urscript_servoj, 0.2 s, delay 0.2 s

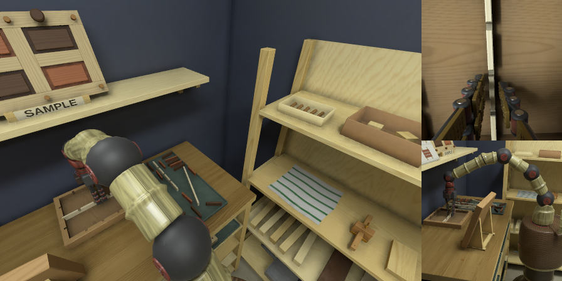R joints 12 33 19 67 1 61 -81, 727 -140 45, 0 1 -100, 94 -35 -1, 20. Torso joints 123. Base. Camera 22 113 771, 38 -71 -59, -88 -48 1
servoj([0.2025, 0.5753, 0.3252, 1.1687, 0.0095, 1.0707, -1.4167])
rq_move(216)
set_torso([0.123])
set_base([0.000, 0.000, 0.0000])

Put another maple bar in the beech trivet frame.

servoj([0.2048, 0.5625, 0.3132, 1.1650, 0.0094, 1.0989, -1.4187])
set_base([0.000, 0.000, -0.0001])
